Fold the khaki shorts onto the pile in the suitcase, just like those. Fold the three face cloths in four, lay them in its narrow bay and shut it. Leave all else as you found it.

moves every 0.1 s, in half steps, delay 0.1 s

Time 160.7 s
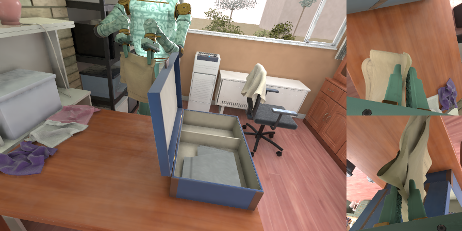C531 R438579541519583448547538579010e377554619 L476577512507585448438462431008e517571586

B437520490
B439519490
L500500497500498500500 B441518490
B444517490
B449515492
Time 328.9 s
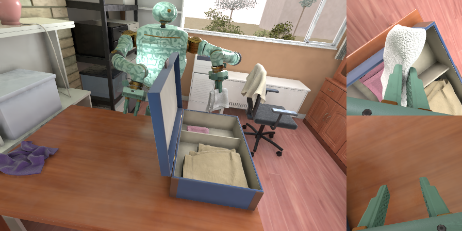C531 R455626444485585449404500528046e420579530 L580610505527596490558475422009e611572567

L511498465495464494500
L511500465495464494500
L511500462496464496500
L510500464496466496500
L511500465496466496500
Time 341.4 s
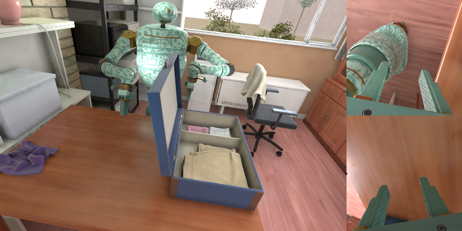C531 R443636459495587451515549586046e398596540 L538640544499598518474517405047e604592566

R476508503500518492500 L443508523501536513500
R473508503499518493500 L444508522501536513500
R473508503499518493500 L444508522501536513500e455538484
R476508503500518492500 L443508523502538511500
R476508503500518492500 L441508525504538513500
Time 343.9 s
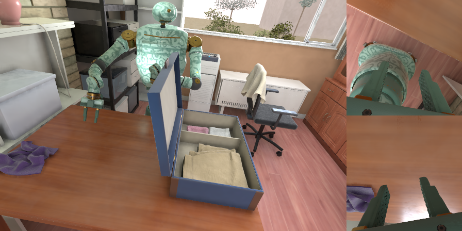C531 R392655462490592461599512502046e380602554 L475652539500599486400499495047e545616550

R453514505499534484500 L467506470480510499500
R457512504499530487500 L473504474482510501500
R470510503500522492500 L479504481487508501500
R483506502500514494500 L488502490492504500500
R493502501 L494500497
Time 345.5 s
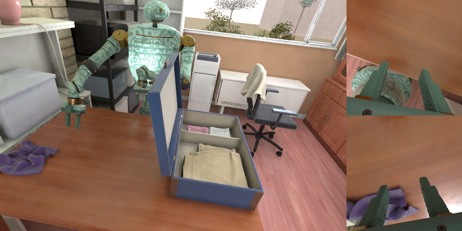C531 R373658450492593464598500480046e366602542 L455653523501596471400500498047e526617546

B524444526
B521449523
B518456520
B514467516
B509479510
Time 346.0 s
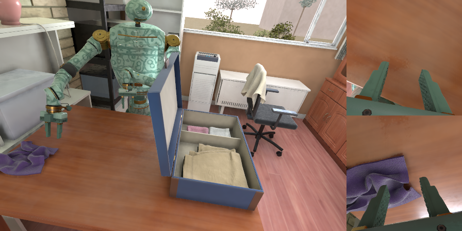C531 R361659428496593463599500489046e346602519 L436653508504596471401500489047e505617538

hold
hold
R504496504 B500500500
R501504507
R500516511501500501500
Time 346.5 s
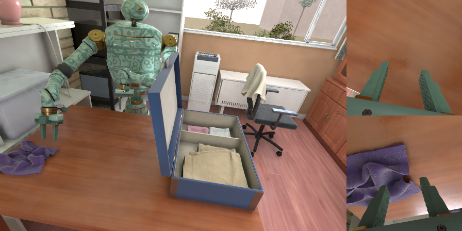C531 R359658424496593463600500491046e342602514 L433653506504596471401500487047e501617536

R502526520503500506500
R509534527503500506500
R508542526503498506500
R502544517503498506500
R501540507
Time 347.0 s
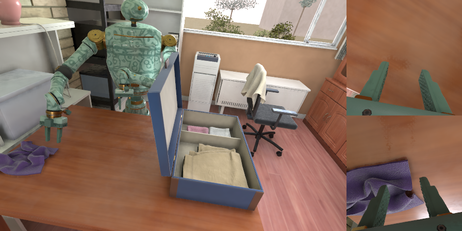C531 R360667429492593465600505491046e342606517 L433653505504596471401500487047e501617536

R500534500500500503500
R499530493
R497526491
R499518493
R497510494500500500500
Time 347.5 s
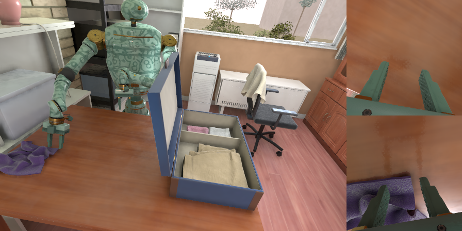C531 R360676429491593465599507492046e347608516 L433653505504596471401500487047e501617536

hold
hold
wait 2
R501500501
R501502501
R500504500
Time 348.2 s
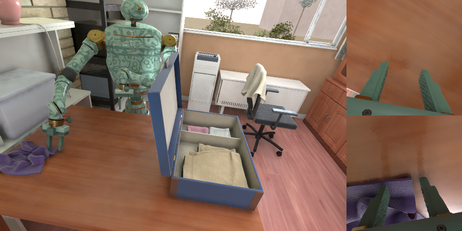C531 R360677428491593465599507492046e348608515 L433653505504596471401500487047e501617536

R500506500
R500506500
R500506500
R500506500
hold
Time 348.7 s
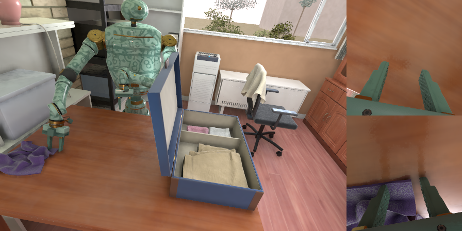C531 R360678428491593465599507492046e348608515 L433653505504596471401500487047e501617536

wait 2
R499504501500500500495
R494504503501500501500
R491504503500500503490
R489504502
R489504502501502504484
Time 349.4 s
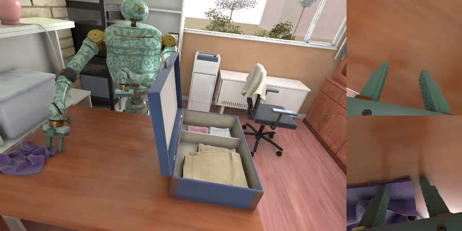C531 R359678428491593465599507492047e348608515 L433653505504596471401500487047e501617536

R487504501
R493504501500500503495
R490504501500500503500
R491504503500500503495
R490504501
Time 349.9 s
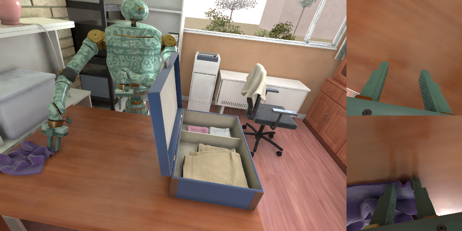C531 R357678428488593465599509492020e348608515 L433653505504596471401500487047e501617536

R491504503501500501495
R491506503503500503500
R491506503501500504495
R491504503
R491504503501502501497
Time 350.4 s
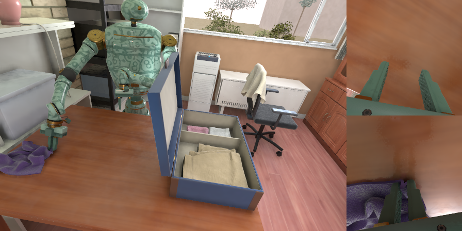C531 R356678428486593466599512492010e348607515 L433653505504596471401500487047e501617536

R494506503501502501500
R497506503
R497504503500500503500
hold
hold
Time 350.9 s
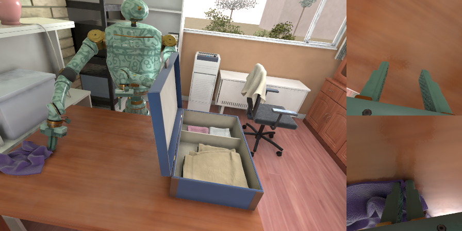C531 R355678428485593466599513491007e348607515 L433653505504596471401500487047e501617536

R497506503
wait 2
R500504503 L503500500
R501500504501500499500 L510500499
R505494506503500497500 L520502501497498500500
R510488510503500494500 L528502501
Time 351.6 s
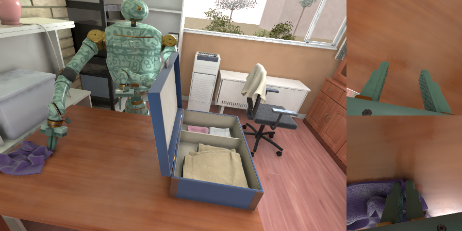C531 R355678429485593466599513491007e347608515 L434653505504596471401500487047e503617536

R515484513503500494500 L534504501496498498500
R518482516502498496495 L535502500496498498500
R523484522 L538502500496498498500
R527488529501496501500 L540502501497496500500
R535494538500496506500 L540504501497496500500
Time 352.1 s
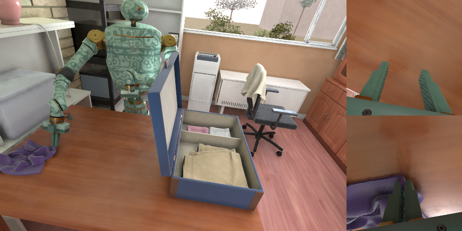C531 R360674433488594467599510493004e343609519 L443654505505594467401500485047e512618539

R539496545497494508500 L538504500496498498500
R543500553497494511500 L540504499496498498500
R545502554498492513500 L540502501496498498500
R546502555498492513500 L541502500494498500500
R546500555497492514500 L540504501494496500500
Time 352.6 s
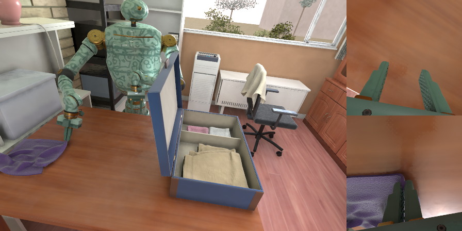C531 R370673446482591464598519498004e340613525 L454655505507593464402500482047e522617542

R546500555495492513500 L540504501e533502521
R546502555497492514500 L540504501497498500500
R546502555497492514500 L540502499496498498500
R547500557497492514500 L540502499496496498500
R547500557497494514500 L540502499496498498500
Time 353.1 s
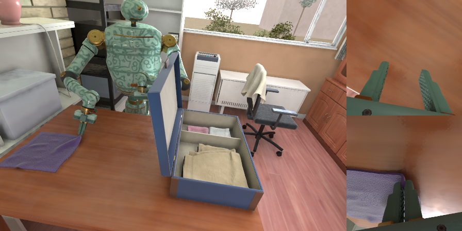C531 R382674461474587458595531504004e342619530 L464656505508592461402500480047e531617547

R546500555497494514500 L540504501496498498500
R543500550495494513500 L537504501496498498500
R539502545497494511500e524520511 L534502501497498500500
R528502534498494510500 L525500501497498500500
R516500520 L516500499
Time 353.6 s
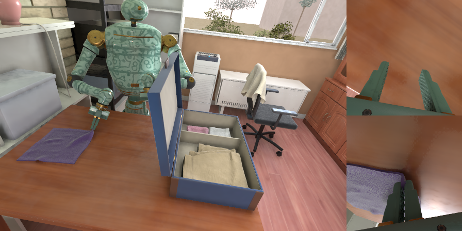C531 R393673473468583454591540507004e347624534 L473657506509590458402500478047e538615551

R507500510
hold
hold
hold
hold
R503498500500498503500
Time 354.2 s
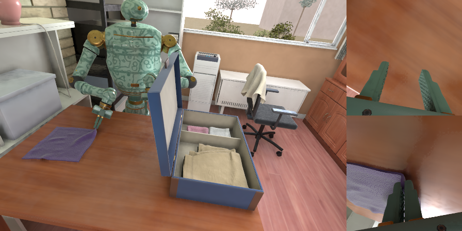C531 R395674476466582453590542509004e349625534 L475657505510590457403500477047e539615552

R507500496 B499499498
R512500492 B497499496
R515498489500498500500 B495498494
R520498487499496499500 L500500503 B494498492
R526500481499494499500 B492497490
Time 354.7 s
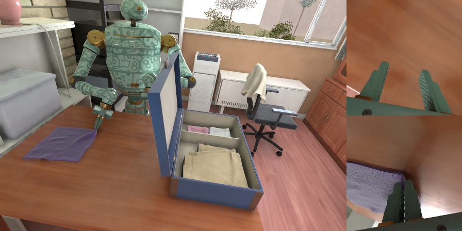C531 R395674476466582453590543509004e350626535 L473657506509590457402500479047e538615552

R531500477500494500500 B491496488
R535498476500494500500 B490495486
R538498470500494500500 B489495484
R542498469500492500500 B487495483
R547498465499492501500 B486495482
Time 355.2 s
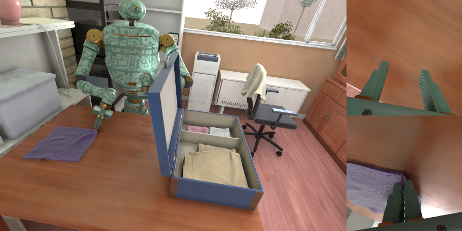C531 R395674475466582453590542509004e352625539 L465657510507590457401500484047e532615552

R548498466499492501500 B486495481
R549498465500492500500e542484466 B486494481
R551498461500492500500e541482465 B485494480
R551498461500492500500e545482466 B484494479
R555498462500490500500 B484494479
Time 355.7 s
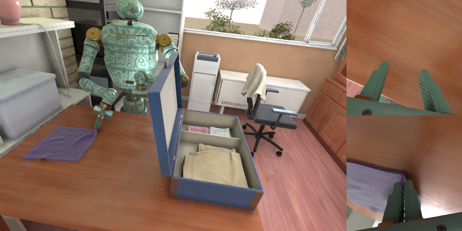C531 R395674475465582454590543509004e356621544 L454657515504590457400500491047e524615552

R555496462499490499500 B484493479
R554498461499490499500 B484493479
R551498461500492500500 B485494479
R549498465500492500500 B486495481
R551498464500492500500 B486495481
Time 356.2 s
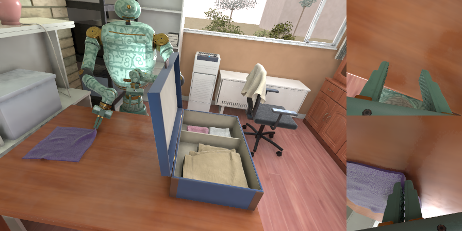C531 R395674476466582453590543509004e362616550 L444657521500590456400500499047e516615553

R544498468500492500500 B487495483
R541498470500492500500 B488495484
R538498473 B489495485
R535498476499494501500 B490496486
R529498478500494500500 B491496488
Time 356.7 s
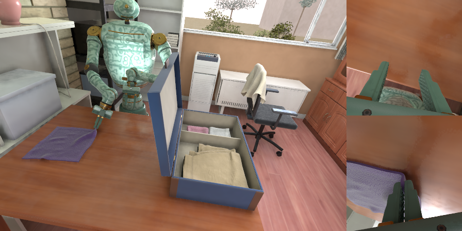C531 R395674476466582453590543509004e370609555 L436657527498590456400500505047e510615554

R522498482499496499500 B493497491
R517500486500496500500 B494498493
R515500489 B496498494
R510498493 B497499496
R504498499
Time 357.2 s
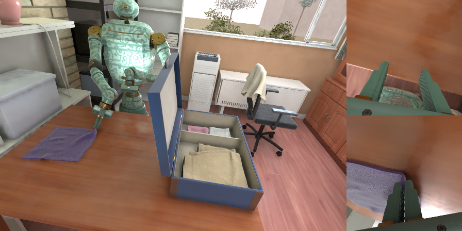C531 R395674476466582453590543509004e375604558 L432657529497590456400500507047e507615555

hold
hold
hold
hold
R503498509501500499500 L509498497
R506500516503498497500 L519498491500498500500
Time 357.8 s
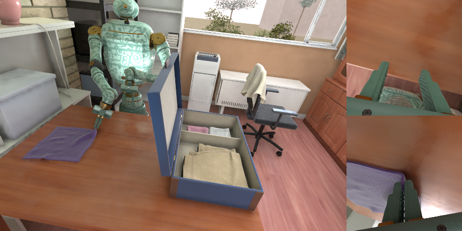C531 R395674476466582454590542509004e375605558 L433657529497590457400500507047e508614555

R509500530506496495500 L536496483500496500500
R514500544507496490500 L553494475501494499500
R516500553510496488500 L566494468503492500500
R519500556512494486500 L572494466503492500500
R521498557512494486500 L572494463501492499500
